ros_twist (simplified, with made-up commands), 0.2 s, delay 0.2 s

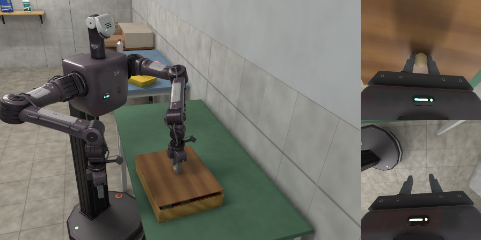R 412 -352 162, 0 0 -100, 82 -57 0, 43. L 540 11 118, 0 0 -100, 88 -48 0, 33. Base. Camera 1195 -961 1027, -49 73 -48, 82 57 5

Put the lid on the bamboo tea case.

right_twist: {linear: {x: 0.000, y: 0.000, z: 0.000}, angular: {x: 0.00, y: 0.00, z: 0.00}}
right_gripper: {position: 0.043}
left_twist: {linear: {x: 0.002, y: -0.001, z: -0.039}, angular: {x: 0.00, y: 0.00, z: 0.00}}
left_gripper: {position: 0.000}
cmd_vel: {linear: {x: 0.000, y: 0.000}, angular: {z: 0.00}}
